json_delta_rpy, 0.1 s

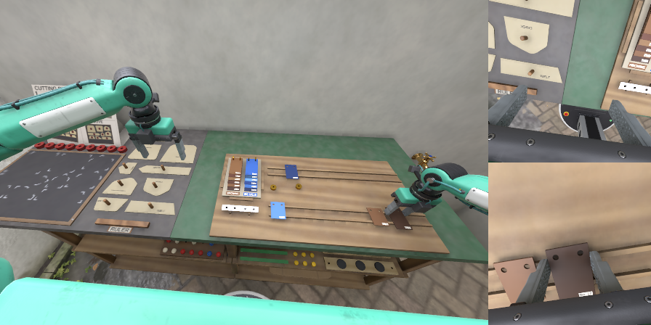R 491 -539 852, 0 0 -100, 0 -100 0, 53. L 509 285 1073, 0 0 -100, 0 -100 0, 110. Base. Camera 134 5 1450, 69 5 -72, 7 -100 0

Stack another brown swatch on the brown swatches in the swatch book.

{"right": {"position": {"x": -0.1, "y": -0.2, "z": 2.8}, "grip": 0.38}}
